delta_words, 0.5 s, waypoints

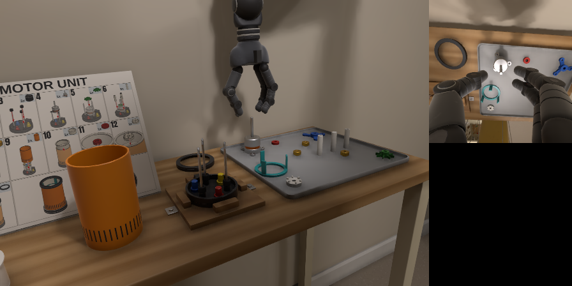R 91 169 786, 1 100 0, 91 0 43, 52, tips 0 -38 176, 15 37 178, -15 37 178. Base. Camera 307, -2 32 95, 100 7 0

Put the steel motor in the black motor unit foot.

R down 89 near 2 cw 1 open 1t500500500i500500500m500500500 B500500500
